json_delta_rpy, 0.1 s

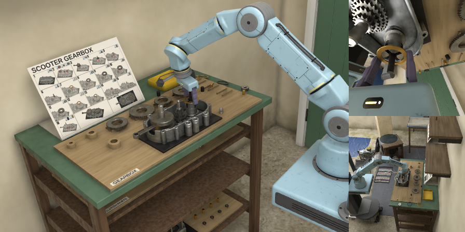R 658 40 112, -4 -13 -99, 94 -35 1, 59. Camera -304 1112 847, 60 -62 -50, -75 -66 -8

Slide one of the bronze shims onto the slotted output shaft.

{"arm": {"position": {"x": 0.1, "y": -0.1, "z": -2.2}, "grip": 0.71}}
